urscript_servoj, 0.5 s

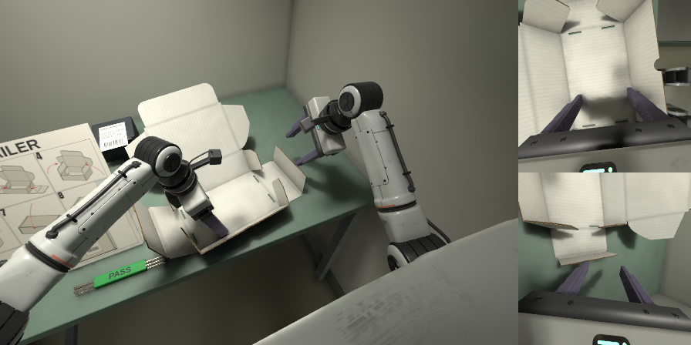R joints 20 18 8 101 27 -94 -87, 553 -327 93, 49 15 -86, 87 -12 47, 75. L joints 53 4 -66 69 55 -81 -27, 493 -57 17, 3 -24 -97, -99 -14 0, 106. Torso joints 397. Base. Head -24 50. Camera 137 -30 582, 59 -26 -76, -41 -91 0
servoj([0.3433, 0.3078, 0.1392, 1.7596, 0.4742, -1.6363, -1.5135]) # right
rq_move(106) # right
servoj([0.9318, 0.0688, -1.1477, 1.2006, 0.9615, -1.4066, -0.4699]) # left
rq_move(43) # left
set_torso([0.397])
set_base([0.000, 0.000, 0.0000])
set_head([-0.4206, 0.8716])

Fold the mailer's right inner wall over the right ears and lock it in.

servoj([0.3424, 0.3106, 0.1029, 1.7761, 0.4785, -1.6344, -1.5421]) # right
rq_move(105) # right
servoj([0.9133, 0.0653, -1.1612, 1.1795, 0.9434, -1.3734, -0.4771]) # left
set_torso([0.396])
set_base([0.000, 0.000, -0.0001])
set_head([-0.4183, 0.8716])
